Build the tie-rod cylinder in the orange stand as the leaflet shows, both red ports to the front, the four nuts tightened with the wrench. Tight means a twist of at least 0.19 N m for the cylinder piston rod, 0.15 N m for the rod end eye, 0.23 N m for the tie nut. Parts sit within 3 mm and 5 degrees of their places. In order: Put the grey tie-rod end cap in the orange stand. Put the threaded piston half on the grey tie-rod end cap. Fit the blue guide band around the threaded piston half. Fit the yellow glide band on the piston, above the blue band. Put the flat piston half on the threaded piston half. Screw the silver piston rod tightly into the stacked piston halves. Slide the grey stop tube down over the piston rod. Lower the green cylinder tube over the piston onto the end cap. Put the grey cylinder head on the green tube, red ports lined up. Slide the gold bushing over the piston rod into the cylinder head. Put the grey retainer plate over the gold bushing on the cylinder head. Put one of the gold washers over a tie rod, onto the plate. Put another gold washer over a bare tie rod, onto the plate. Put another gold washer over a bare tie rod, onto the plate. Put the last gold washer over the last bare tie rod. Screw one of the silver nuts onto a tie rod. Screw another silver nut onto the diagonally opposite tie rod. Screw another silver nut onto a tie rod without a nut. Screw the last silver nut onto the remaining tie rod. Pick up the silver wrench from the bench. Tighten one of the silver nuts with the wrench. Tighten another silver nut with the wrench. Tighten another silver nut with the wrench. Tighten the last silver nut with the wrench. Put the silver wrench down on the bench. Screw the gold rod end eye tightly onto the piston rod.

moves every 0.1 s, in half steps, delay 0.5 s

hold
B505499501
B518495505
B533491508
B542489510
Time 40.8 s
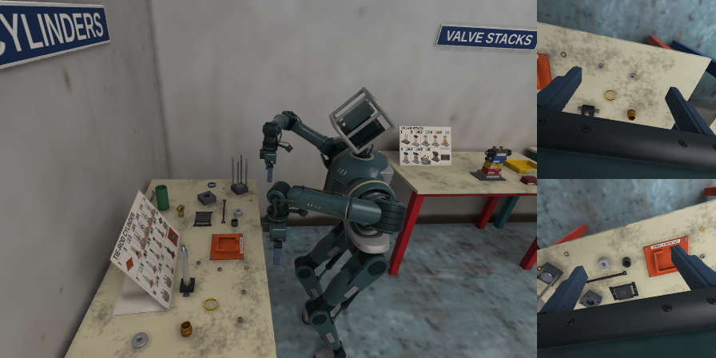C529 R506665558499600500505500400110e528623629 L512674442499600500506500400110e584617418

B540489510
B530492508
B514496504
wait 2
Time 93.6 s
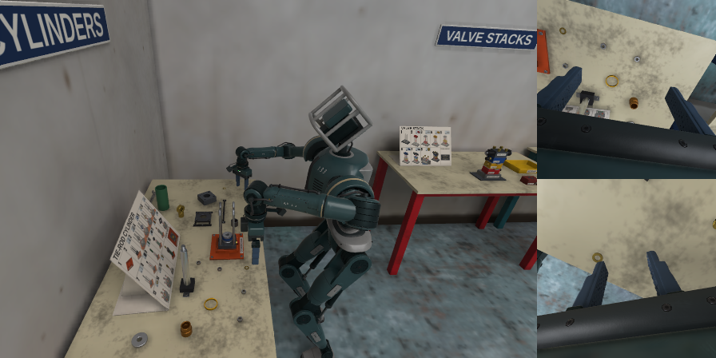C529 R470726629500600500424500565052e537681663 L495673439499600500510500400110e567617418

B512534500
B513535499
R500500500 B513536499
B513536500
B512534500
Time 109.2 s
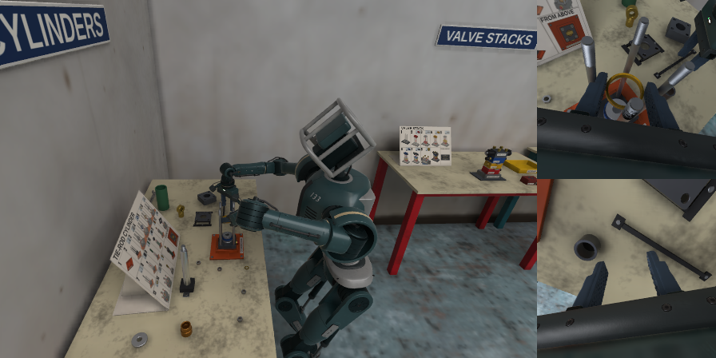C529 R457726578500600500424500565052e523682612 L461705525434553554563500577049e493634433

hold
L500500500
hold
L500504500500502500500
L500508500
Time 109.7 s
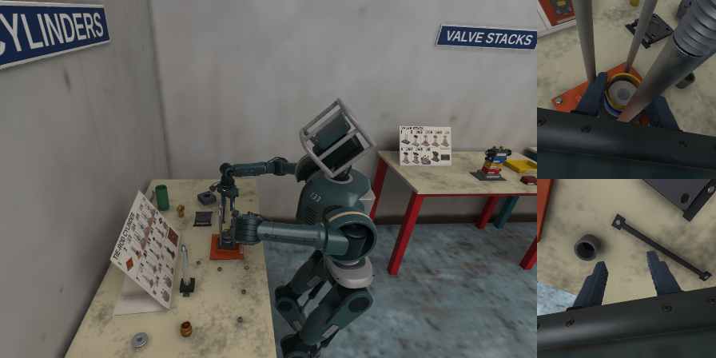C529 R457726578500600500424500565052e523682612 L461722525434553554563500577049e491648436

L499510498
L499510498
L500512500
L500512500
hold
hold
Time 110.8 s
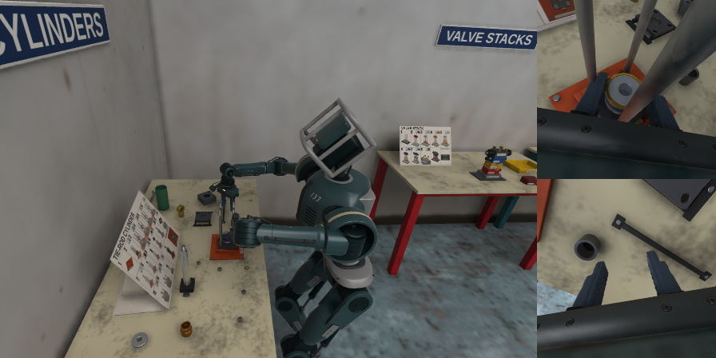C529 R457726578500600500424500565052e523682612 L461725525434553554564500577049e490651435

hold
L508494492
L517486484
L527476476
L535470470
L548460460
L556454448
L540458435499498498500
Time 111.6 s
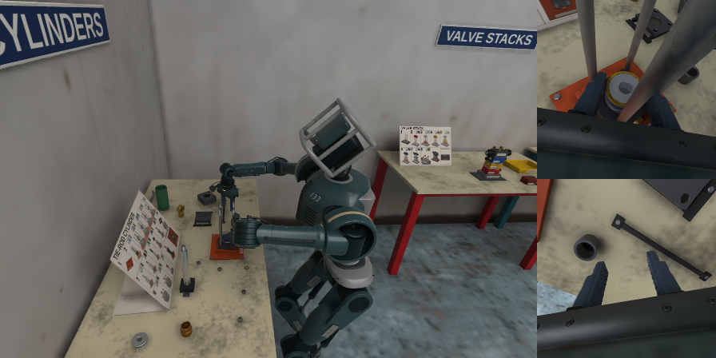C529 R457726578500600500424500565052e523682612 L463724523435553554564500577052e490650434

L513472427499496498500
L479490418500496500500e520474424
L452502412500494500500e526486417
L439510411500492500500e533518397
L435512412500494500500e541538392
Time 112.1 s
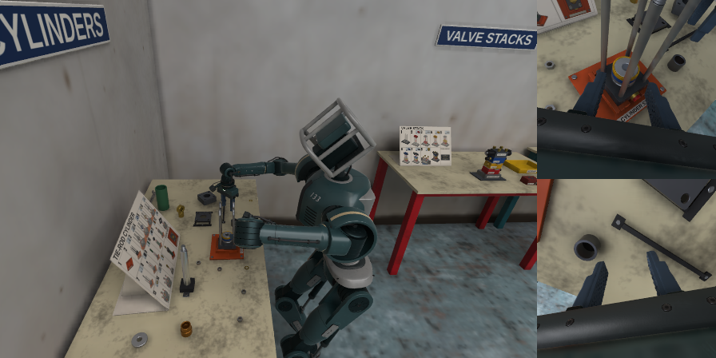C529 R457726578500600500424500565052e523682612 L474715513435553554564500577052e491643426

L435514412500494500500e544532408
L435514412500492500500e545530422
L435514412500492500500e543520436
L435514412500494500500e539510449
L435512412500494500500
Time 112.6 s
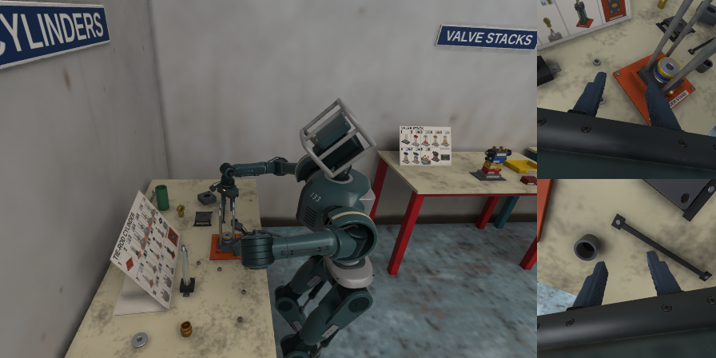C529 R457726578500600500424500565052e523682612 L463714487432553550559500581052e501642398

L435514412500492500500
L435512412500492500500
L436512414500492500500
L436512414500492500500
L435514412500494500500
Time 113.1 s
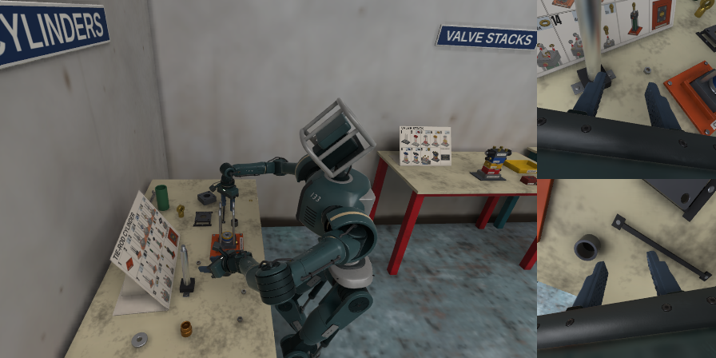C529 R457726578500600500424500565052e523682612 L445718462429553546554500584052e512647381

L435512412500494500500
L435512412500492500500
L435514412500492500500
L436518414500492500500
L437522418498492501500
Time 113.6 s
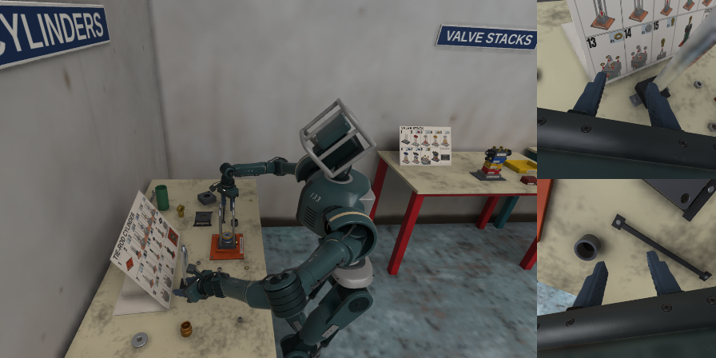C529 R457726578500600500424500565052e523682612 L427721438426553541548500588052e517650376

L442528424498494501500
L461538449500496500500
L484544477
L495530493
hold
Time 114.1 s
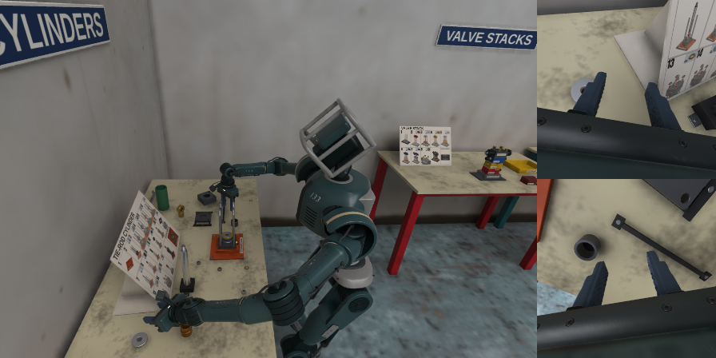C529 R457726578500600500424500565052e523682612 L411725416424553536543500590052e516656377

hold
L500498500500498500500
L499500498
L499502498500500500516
L497508499
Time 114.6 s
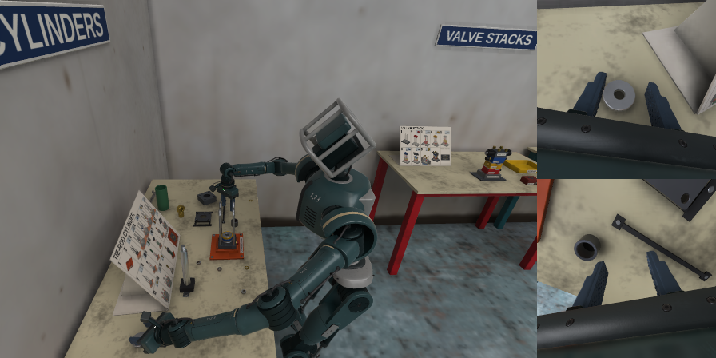C529 R457726578500600500424500565052e523682612 L404734407423554535541500591052e513668383

L496514500499500503500
L494518500
L495520498
L497524499
L500528500
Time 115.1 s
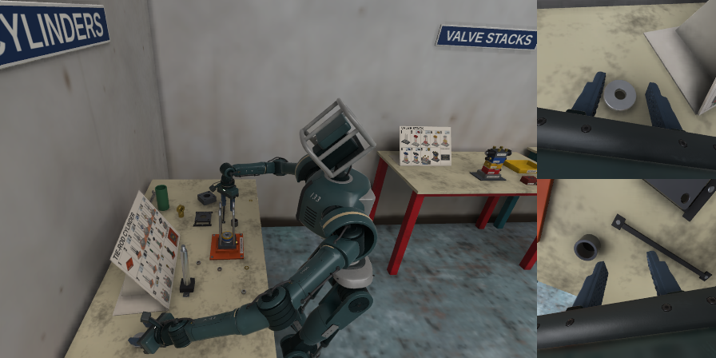C529 R457726578500600500424500565052e523682612 L404734406423554534540500592063e512669383

L500518500
hold
hold
L500500500500500500496
hold
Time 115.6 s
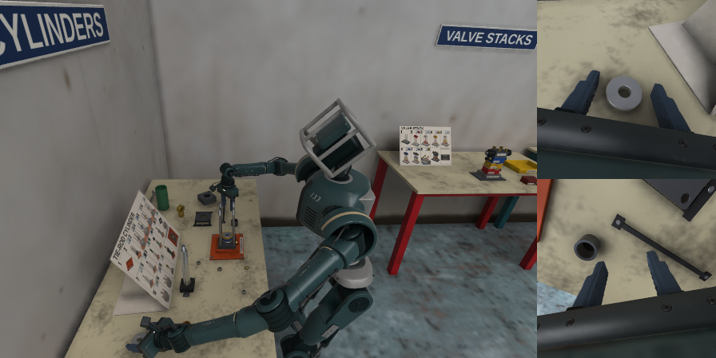C529 R457726578500600500424500565052e523682612 L403741406422553534540500592068e512675386

L500500500500500500496
hold
L500500500500500500496
hold
L500500500500500500496
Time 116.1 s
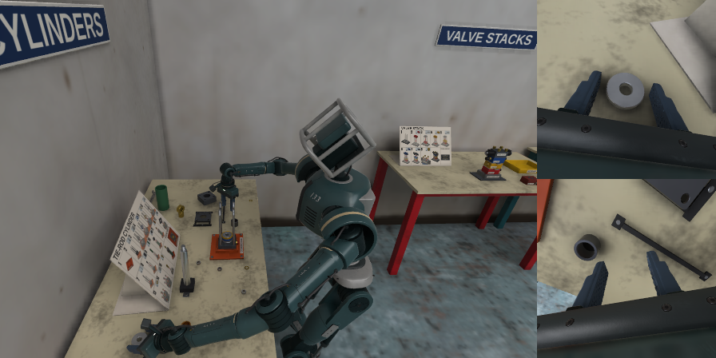C529 R457726578500600500424500565052e523682612 L403741406422553534540501592064e512676386

hold
L500500500500500500496
hold
L500500500500500500496
hold
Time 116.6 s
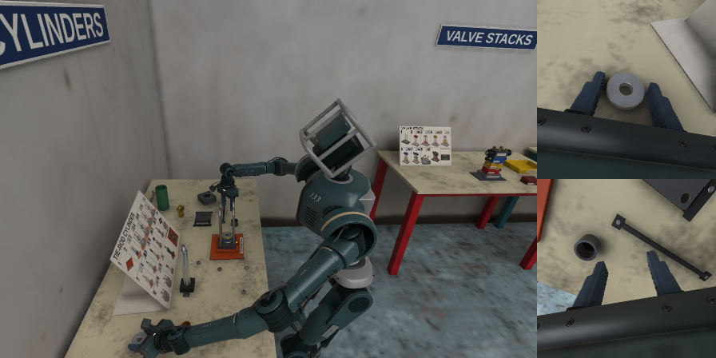C529 R457726578500600500424500565052e523682612 L403741406422553534540501592052e512676386

L500500500500500500496
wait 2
L509474505
L521448515500502500500
L543438530500504500500
L567442546500506500500
L581448553500506500500
L585452558502506499500
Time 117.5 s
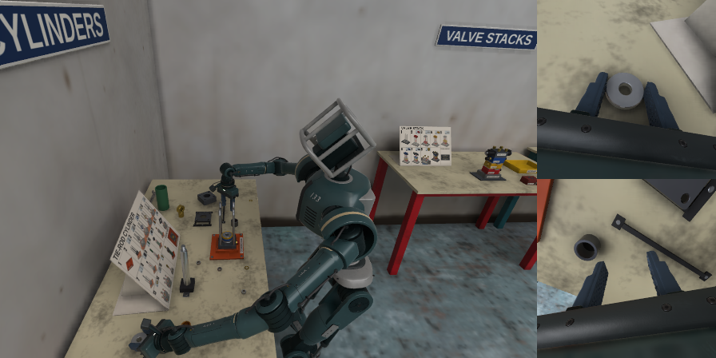C529 R457726578500600500424500565052e523682612 L403741406422553534540500592048e512674385

L583454558502506499500
L583454558499508498500
L582454561499508498500
L579454564500506500500
L574454569500506500500e520470491
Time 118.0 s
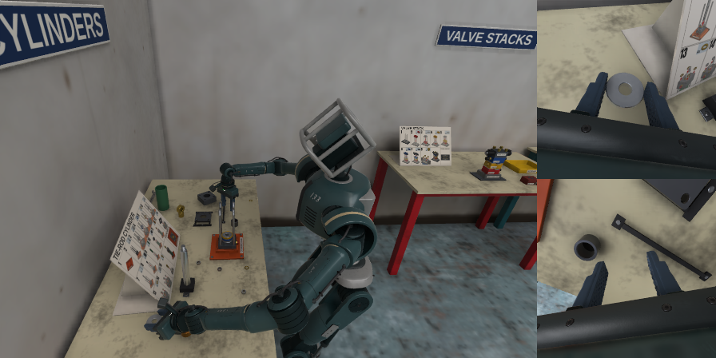C529 R457726578500600500424500565052e523682612 L419725417423553536543501590048e522655372

L570452573500506500500e520484490
L565452577500506500500e509496496
L558452582500508500500e498500501
L553452584500508500500e486504508
L548452588500506500500
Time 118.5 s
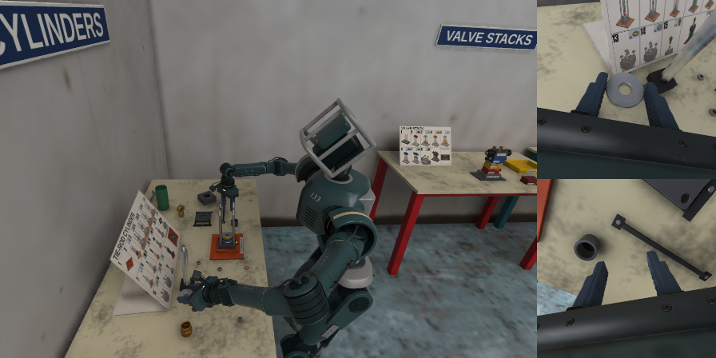C529 R457726578500600500424500565052e523682612 L442712434425553541548501588048e529641369

L541452593502506499500
L533452595500506500500
L528454597500506500500
L524454598500506500500
L520454600500506500500
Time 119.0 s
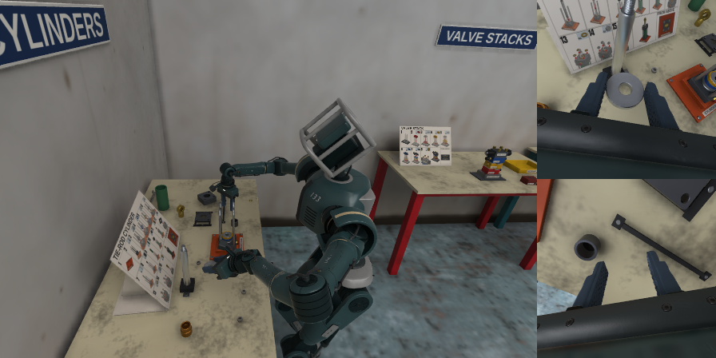C529 R457726578500600500424500565052e523682612 L457700454428553544553501585048e529641369

L518454601503508501500
L517454601503508501500
L516458600500506500500
L516470595500504500500
L514484585501504502500
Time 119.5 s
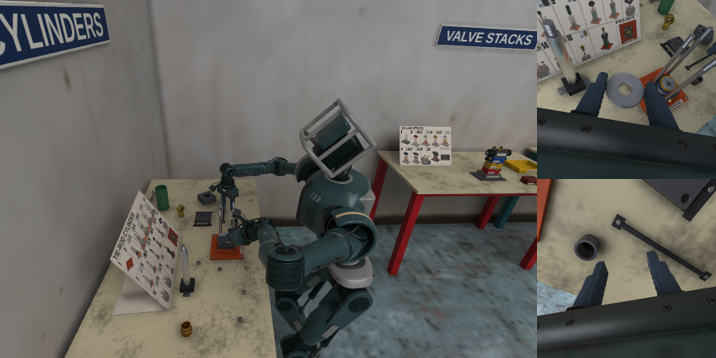C529 R457726578500600500424500565052e523682612 L466686483431553549558501582048e510629389

L510508554501504502500
L505528522
L500524506
hold
hold
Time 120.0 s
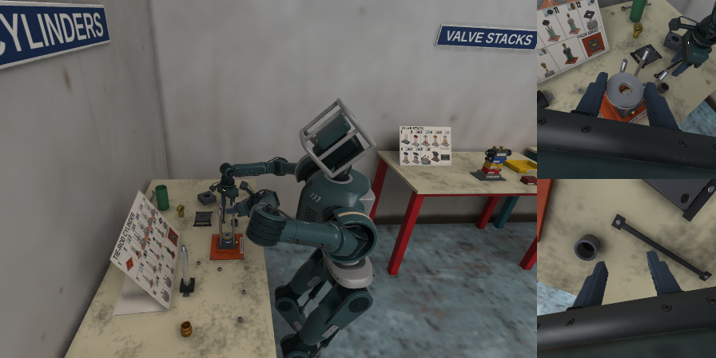C529 R457726578500600500424500565052e523682612 L470676508433553552562500579048e502621409

hold
L480502515
L459504532499500498500
L454506541
L461504536
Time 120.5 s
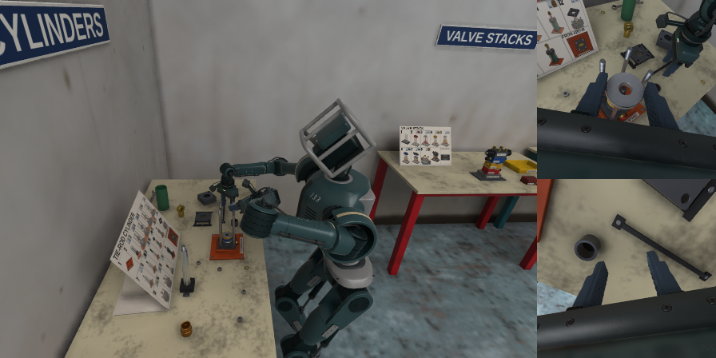C529 R457726578500600500424500565052e523682612 L472680516434552554563501578048e498624417

L476506521
L490512508
L496518502
L500524500
L500530500
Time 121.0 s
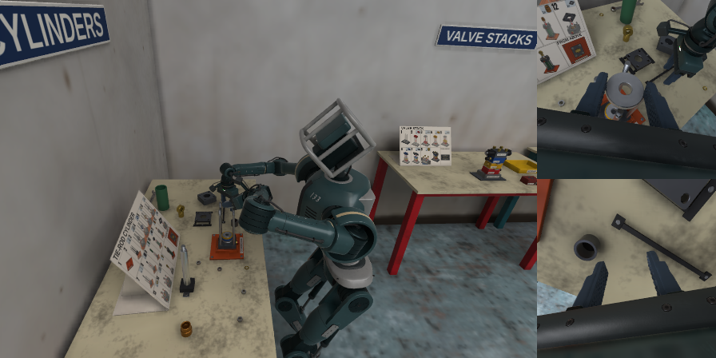C529 R457726578500600500424500565052e523682612 L464681523434553553563500578048e497625422

L500532500
L500520500
hold
hold
L500528500
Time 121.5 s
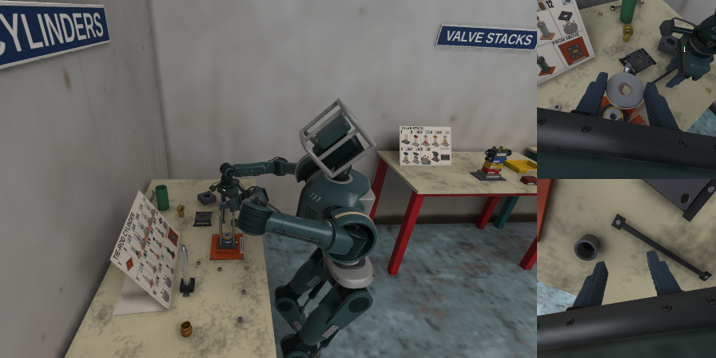C529 R457726578500600500424500565052e523682612 L461686525434553553563500578048e494630425

L500560500
L500578500
L500584500
L502586499
L502584499
